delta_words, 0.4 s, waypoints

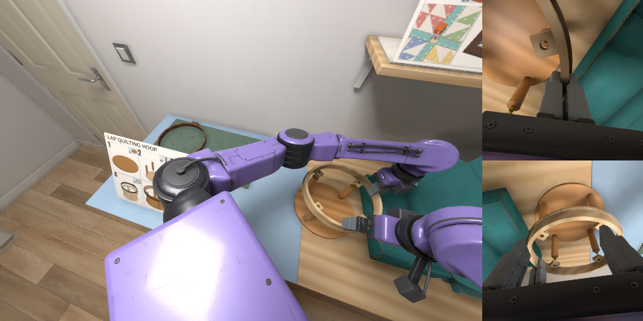R 320 427 99, 10 95 30, -96 1 29, 94. L 473 526 250, -1 100 -1, 100 1 4, 9. Base. Head 58 54. Camera 1532, 0 80 59, 100 0 0

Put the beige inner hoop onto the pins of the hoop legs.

R right 0 L left 1 down 6 tipaway 0 close 9 B500500500 E500500
